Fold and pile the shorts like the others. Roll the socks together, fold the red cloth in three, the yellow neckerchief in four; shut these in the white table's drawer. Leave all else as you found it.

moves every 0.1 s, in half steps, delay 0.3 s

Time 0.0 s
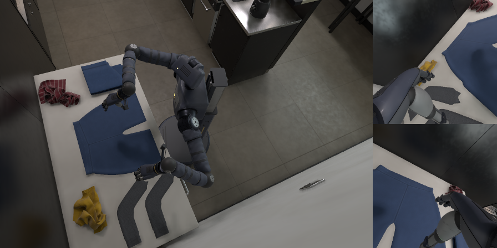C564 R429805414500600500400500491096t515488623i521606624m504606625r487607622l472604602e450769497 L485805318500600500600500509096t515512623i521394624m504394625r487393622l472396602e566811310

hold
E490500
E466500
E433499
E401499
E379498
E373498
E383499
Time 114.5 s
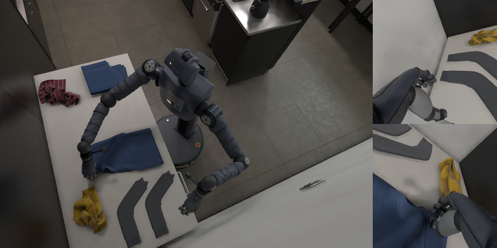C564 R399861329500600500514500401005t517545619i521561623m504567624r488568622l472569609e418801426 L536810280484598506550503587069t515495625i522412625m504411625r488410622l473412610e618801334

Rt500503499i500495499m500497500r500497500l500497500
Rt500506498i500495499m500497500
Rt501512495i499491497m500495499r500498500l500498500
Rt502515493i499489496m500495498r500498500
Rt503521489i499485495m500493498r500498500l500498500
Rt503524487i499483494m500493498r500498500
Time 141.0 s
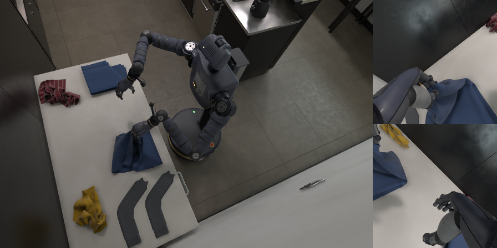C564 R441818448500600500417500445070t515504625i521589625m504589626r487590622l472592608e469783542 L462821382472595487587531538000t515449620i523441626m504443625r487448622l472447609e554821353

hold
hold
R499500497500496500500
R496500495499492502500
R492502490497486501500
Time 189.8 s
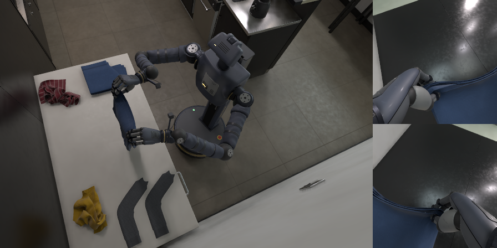C564 R444738398438547437454413481000t516549621i524560626m505557625r487552622l473554609e464782496 L466738346412547501546587519000t517456622i521441626m504442624r487447622l473446609e587779342

hold
hold
hold
hold
hold
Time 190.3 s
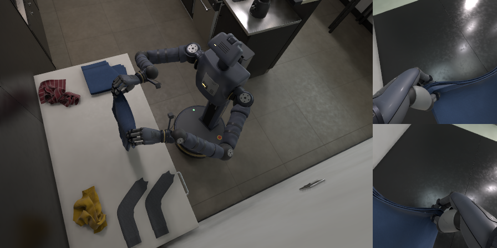C564 R444738398438547437454413481000t516549621i524560626m505557625r487552622l473554609e464782496 L466738346412547501546587519000t517456622i521441626m504442624r487447622l473446609e587779342

hold
hold
hold
hold
hold
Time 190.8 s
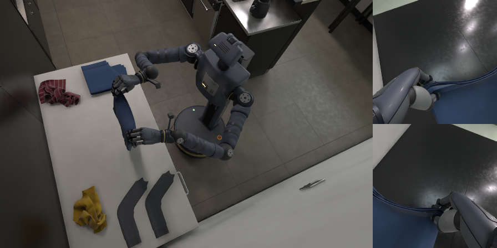C564 R444738398438547437454413481000t516549621i524560626m505557625r487552622l473554609e464782496 L466738346412547501546587519000t517456622i521441626m504442624r487447622l473446609e587779342

hold
hold
hold
hold
hold
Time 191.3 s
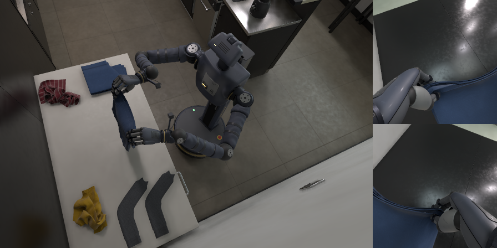C564 R444738398438547437454413481000t516549621i524560626m505557625r487552622l473554609e464782496 L466738346412547501546587519000t517456622i521441626m504442624r487447622l473446609e587779342

hold
hold
hold
hold
R500498500 L500500500
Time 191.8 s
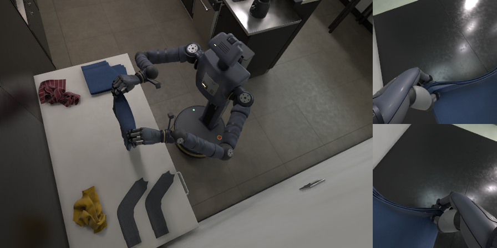C564 R444738398438547437454413481000t516549621i524560626m505557625r487552622l473554609e464782496 L466738346412547501546587519000t517456622i521441626m504442624r487447622l473446609e587779342

R492500497 L491500495
R480500493499500502500 L480500493499500502500
R469504488 L470502490
R461506485498500503500 L463506486499500502500
R459512484 L458512483498500503500
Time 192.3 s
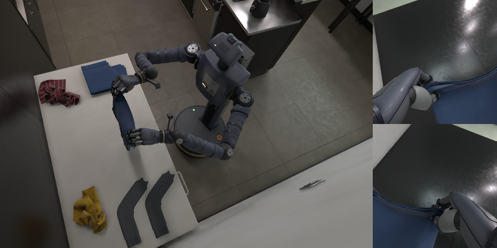C564 R443738397438547437454413481000t516549621i524560626m505557625r487552622l473554609e464783496 L465738345412547500546587519000t517456622i521441626m504442624r487447622l473446609e587779342

R459516484499500504500e502508501 L459516484499500504500
R467518487e502508501 L468520486
R478522493e502510504 L479520491
R492526497e502514507 L492526497
R503530502e503516510 L503530502
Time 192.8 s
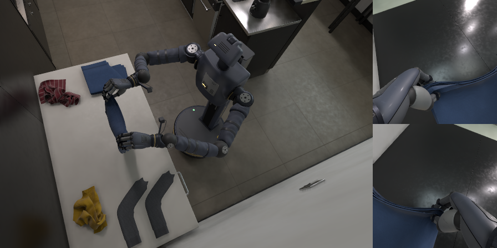C564 R433741393437545437456412482000t516549621i524560626m505557625r487552622l473554609e465785496 L454741341410544500544588518000t517456622i521441626m504442624r487447622l473446609e580777345

R514536505501500496500 L514536505500500497500
R520542507502500494500 L520540507502500494500
R524538511502500494500 L524540508502500494500
R526534512502500494500 L527536511502500494500
R529530512502500494500 L530530513502500494500e530520490
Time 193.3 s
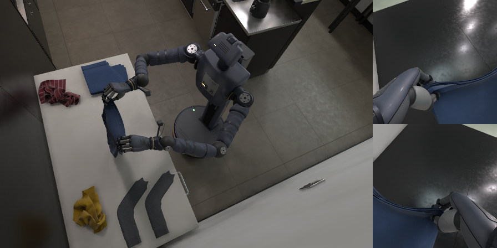C564 R433751393438546437455413481000t516549621i524560626m505557625r487552622l473554609e466790498 L454751341411546500545587519000t517456622i521441626m504442624r487447622l473446609e581783346

R533528513502500494500 L532528514503500492500e530518490
R535528514503500492500 L535528514503500492500
R535526514503500492500 L535528514503500492500
R535528514505500491500e501504511 L533528513505500491500
R532528514505500491500 L532528514505500491500
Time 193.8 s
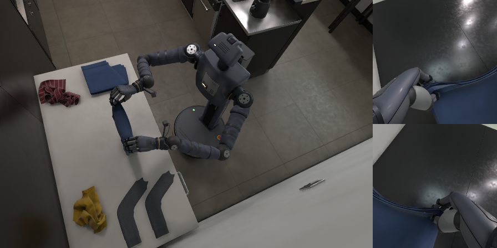C564 R440759396440550438450416480000t516549621i524560626m505557625r487552622l473554609e467794501 L461759344414551501550584521000t517456622i521441626m504442624r487447622l473446609e587789344

R530528513505500491500 L532528514505500491500
R530530513506500489500 L530530513504502488500
R530530513505500486500 L531528512504502488500
R530528513505500486500 L531528512504500488500
R531528512505500486500 L530530513505500486500
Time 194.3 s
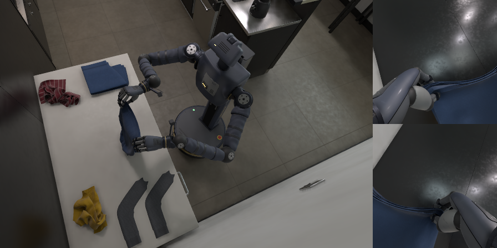C564 R449767399444557440444421477000t516549621i524560626m505557625r487552622l473554609e468796503 L470767348418557503556579524000t517456622i521441626m504442624r487447622l473446609e594794343

R530528513506500489500 L530528513505500486500
R530530513506500489500 L530530513505500486500
R530530513505500486500 L530530513504500488500
R531528512505500486500e501504498 L530528513504500488500
R531528512506500489500 L530528513506500489500
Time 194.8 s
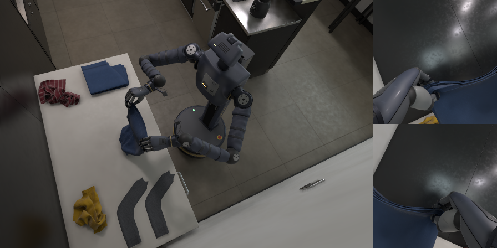C564 R458776403452567443434430473000t516549621i524560626m505557625r487552622l473554609e469799504 L479776351426567506566570528000t517456622i521441626m504442624r487447622l473446609e603795341

R530528513505500491500 L530528513506502489500
R530530513506500489500 L530530513504500488500
R530530513504500488500 L530528513504500488500
R531530512504500488500 L530530513504500488500e526494495
R530528513506500489500 L529530512506500489500
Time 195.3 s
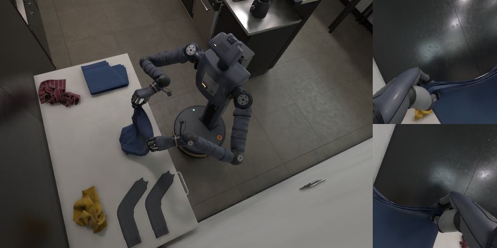C564 R465784406459573446428437470000t517549621i524560626m505557625r487552622l473554609e470801504 L487784354433573509572563530000t517456622i521441626m504442624r487447622l473446609e608796340

R529528512506500489500 L530528510506500489500
R527526511505500491500 L527526511505502491500
R521522509503500492500 L521520509502500491500
R517516508502500494500 L517516508502500494500
R511510506501500496500 L512510504501500496500
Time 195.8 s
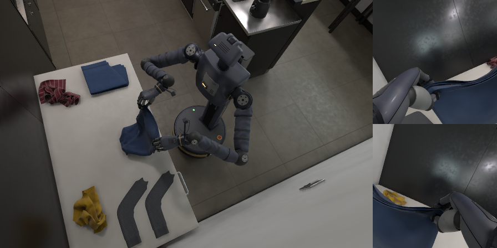C564 R473792409467579449422446468000t517549621i524560626m505557625r487552622l473554609e471805503 L495792358440579513578554533000t517456622i521441626m504442624r487447622l473446609e615796339

R506504502 L506504502
L502500501
hold
hold
hold
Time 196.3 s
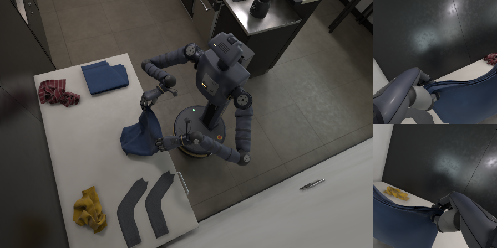C564 R477795411470581450420450467000t517549621i524560626m505557625r487552622l473554609e472807503 L498795359443581513580550533000t517456622i521441626m504442624r487447622l473446609e618796339

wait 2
R503504502501500498500 L503504502501500498500
R506510505502500497500e500498503 L508508503502500497500
R512514507502500497500e502502504 L514516505502500497500
R517518508501500496500e505508504 L515520507502500494500
R521526509503500492500e506512502 L520526507503500492500
R521530509505500491500 L523528510503500492500
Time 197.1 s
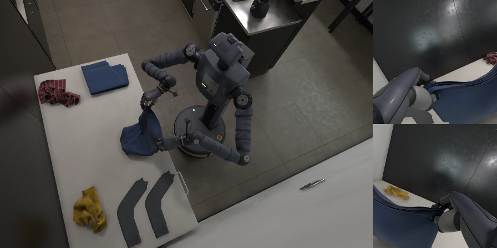C564 R477797411471582451419451467000t517549621i524560626m505557625r487552622l473554609e473808503 L499796360445582514581549534000t517456622i521441626m504442624r487447622l473446609e619796340

R524532508505500491500 L524532508503500492500i498526488
R524532508503500492500 L523530510503500490500
R521526509503500492500 L521528509503500492500
R517522508503500492500 L517522508502500494500m500511495r500501500
R512518507 L514516505502500494500
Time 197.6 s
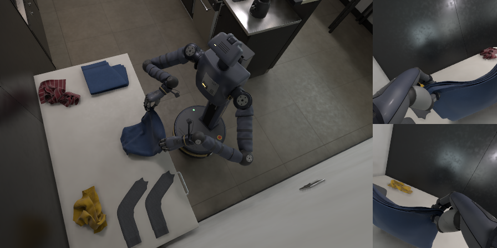C564 R483803413476585453416457465000t517549621i524560626m505557625r487552622l473554609e474811504 L504803362449585516583543535000t517456622i521441626m504442624r487447622l473446609e623797340

R509512505501500496500 L509510505
R505506504 L506506502
L502502501
hold
hold
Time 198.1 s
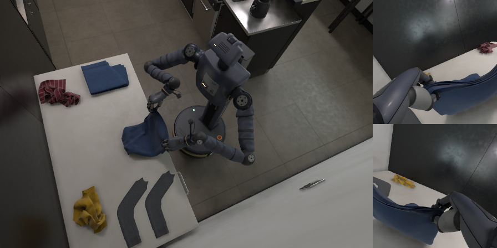C564 R487809415480587455414462465000t517549621i524560626m505557625r487552622l473554609e476814505 L508809363454587518585538536000t517456622i522442626m504442625r487447622l473446609e626798340

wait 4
R497494498500500503500 L497494498
R491486495498500506500 L491486495499500504500
R485478493497500508500 L485478493497500508500
R479474491497500508500 L480474493495500509500
R473466489494500511500 L475466490496500512500
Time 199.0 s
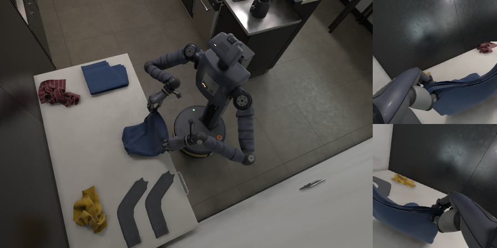C564 R487809415480587455414462465000t517549621i524560626m505557625r487552622l473554609e476814504 L508809363454587518585538536000t517456622i522442626m504442625r487447622l473446609e626798340

R469460488493500512500e486476502 L469460488495500514500
R469456488495500514500e484474501 L467456487495500514500
R467456487495500514500e487476500 L467458487495500514500
R467458487493500515500e490480500 L468458486495500514500
R467458487492500514500e492482501 L468458486495500514500
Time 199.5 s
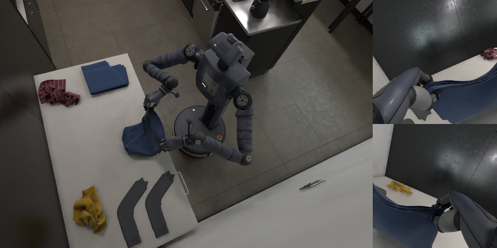C564 R479800412472583451419452466000t517549621i524560626m505557625r487552622l473554609e473808504 L501800360445582514581548534000t517456622i522442626m504442625r487447622l473446609e620797340

R467458487493500512500e492484501 L467458487495500514500
R467458487495500514500e491480498 L467456487495500514500
R467458487495500514500e491480498 L468458486495500514500
R467458487495500514500e492482501 L468458486495500514500
R467456487493500512500 L467458487495500514500
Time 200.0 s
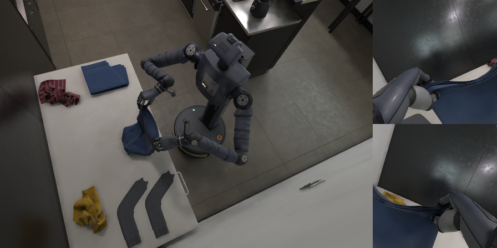C564 R471790409463577447425442469000t517549621i524560626m505557625r487552622l473554609e471804504 L492790357437577511575558531000t517456622i522442626m504442625r487448622l473446609e614797340

R467456487493500512500 L467456487495500514500
R469454488496500512500 L467454487495498514500
R470454487496500512500 L468454486496498512500
R470452487493500512500 L470454487496500512500
R470452487493500512500 L470452487493500512500
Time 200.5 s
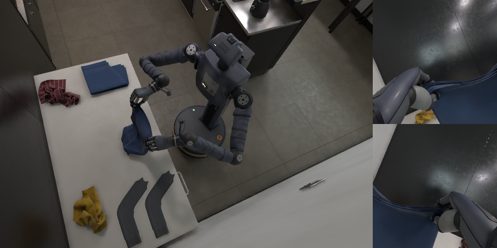C564 R462778405454569444432432472000t516549621i524560626m505557625r487552622l473554609e469800503 L483778353428569508568568528000t517456622i522442626m504442625r487448622l473446609e606795340

R469454488494500511500e492478497 L469452488493500512500
R467454487496500512500e492476497 L467454487496500512500m501511495
R467456487495500514500e494482498 L467456487496500512500
R467458487493500512500 L467458487496500512500
R467460487493500512500 L467460484495500514500
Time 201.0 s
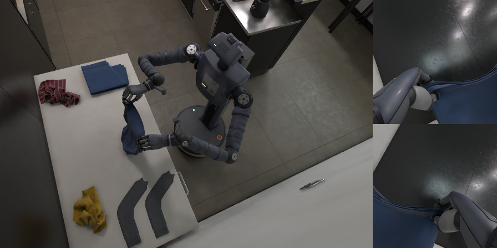C564 R453766401447561441440424475000t516549621i524560626m505557625r487552622l473554609e467795502 L474766349421561504560576525000t517456622i522441626m504442625r487448622l473446609e597792341

R465462486495500514500 L465464486495500514500
R464466485496500512500 L464468485495498514500
R461470485493500512500 L462470484495498514500
R461474485493500512500 L459472484495500514500
R459478484495500514500 L459476484495500514500
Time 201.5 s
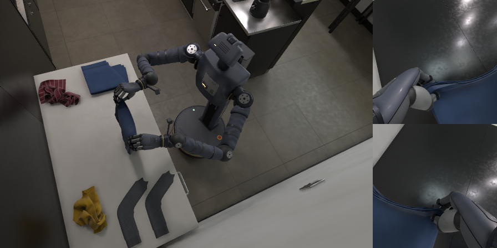C564 R443755397441552439449417479000t516549621i524560626m505557625r487552622l473554609e466791500 L465755345415552502551583521000t517456622i522441626m504442625r487448622l473446609e589788343

R455478483495500514500e499494492 L458478483495500514500
R453480482495500514500e499494492 L455482480495500514500t504466479
R453480482492500514500e500496487 L450482479495500514500
R453484482492500514500 L450484479495500514500
R458488483496500512500 L458486483496498512500r500501500
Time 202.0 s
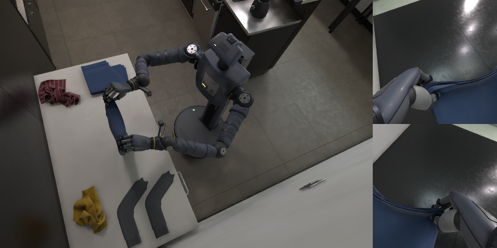C564 R432748392435542437459411482000t516549621i524560626m505557625r487552622l473554609e466790497 L453748341409542500541590517000t517456622i522441626m504442625r487448622l473446609e579783346

R464490485497500510500 L465490486497498510500
R473492489495500509500 L473494489497500508500
R482494494 L483492489498500506500
R492498497498500503500 L492494494
hold
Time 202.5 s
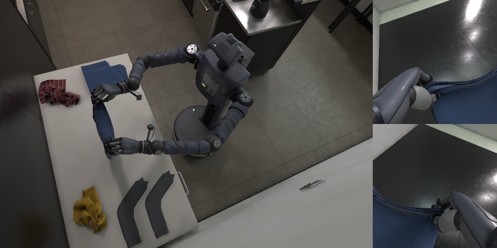C564 R420744387431532435469406486000t516549621i524560626m505557625r487552622l473554609e466789493 L441744336405532498531594513000t517456622i522441626m504442625r487448622l473446609e570772351

R502498501
hold
hold
hold
hold
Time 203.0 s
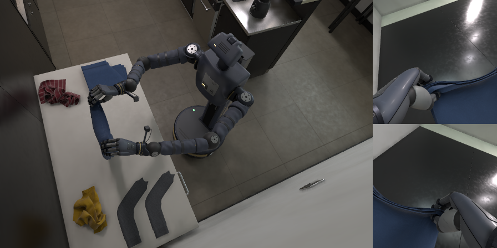C564 R417743386430529434472405488000t516549621i524560626m505557625r487552622l473554609e467790492 L438743334404529498529595512000t517456622i522441626m504442625r487448622l473446609e567768353

R500496503
hold
hold
hold
hold
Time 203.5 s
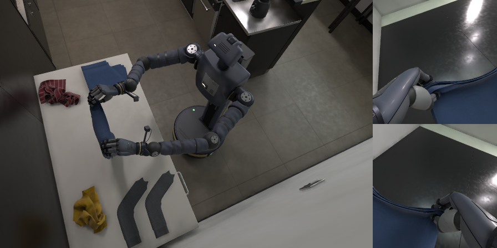C564 R417743386430529434472405488000t516549621i524560626m505557625r487552622l473554609e467790492 L438743334404529498529595512000t517456622i522441626m504442625r487448622l473446609e567768353

hold
hold
hold
hold
hold
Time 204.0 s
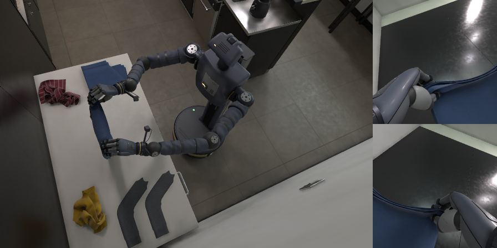C564 R417743386430529434472405488000t516549621i524560626m505557625r487552622l473554609e466790492 L438743334404529498529595512000t517456622i522441626m504442625r487448622l473446609e567768353

hold
hold
hold
hold
hold
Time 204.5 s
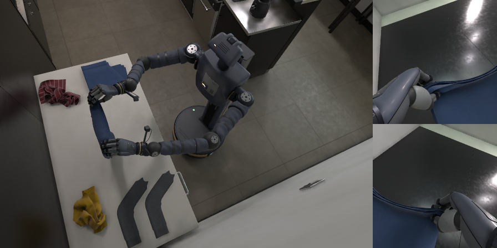C564 R417743386430529434472405488000t516549621i524560626m505557625r487552622l473554609e466790492 L438743334404529498529595512000t517456622i522441626m504442625r487448622l473446609e567768353

hold
hold
hold
R509504505501500498500 L508506503
R517510508 L517512508500500497500
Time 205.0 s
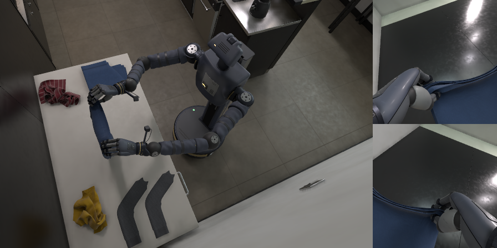C564 R417743386430529434472405488000t516549621i524560626m505557625r487552622l473554609e466790492 L438743334404529498529595512000t517456622i522441626m504442625r487448622l473446609e567768353

R527518511501500496500 L524520511501500496500
R533524513502500494500 L532522514502500494500
R542530517505500491500 L542530517503500492500
R549534522506500489500e500508526 L551532522506500489500
R556532523505500486500e500506526 L556534523505500486500
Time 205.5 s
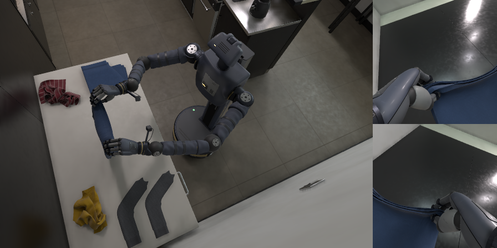C564 R420745388431531434470405488000t516549621i524560626m505557625r487552622l473554609e467791494 L441746336405531498530594513000t517456622i522441626m504442625r487448622l473446609e570773351

R557530524507500485500e500504523 L559530522505500486500
R559528522508500483500 L559526525507502485500e547536485
R557528524508500483500 L557526524508502483500e549522482
R557528524506500482500 L557526524507500480500
R557528524507500480500 L557528524507500480500
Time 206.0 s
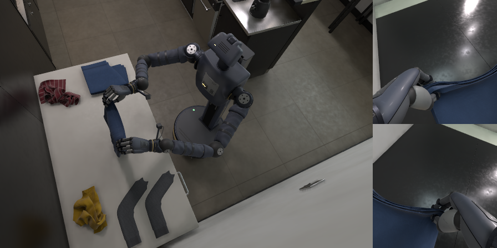C564 R433754393435541436460410483000t517549621i524560626m505557625r487552622l473554609e467794500 L454755341409541499540590517000t517456622i522441626m504442625r487448622l473446609e579792349

R556526523509500482500 L556528526507502480500
R556528523509500482500 L554530524509502482500
R554532522507500480500e501502498 L553532523509500482500
R551534522507500480500 L551534522506500482500
R551536522509500482500 L551536522506500482500
